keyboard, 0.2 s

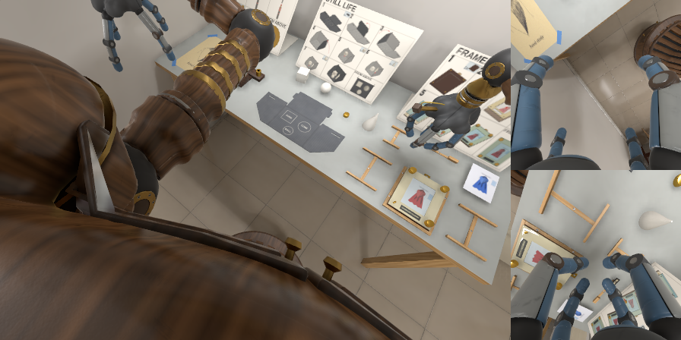R 572 610 409, 0 100 -1, 76 0 65, 44, tips 0 -32 179, 32 0 179, 0 32 179, -32 0 179. L -359 425 642, 0 100 0, 89 0 -46, 195, tips 0 110 179, 110 0 179, 0 -110 179, -110 0 179. Base. Camera 742, 0 90 43, 100 0 0

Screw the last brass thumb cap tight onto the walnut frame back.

R> a23 w28 q20 x1
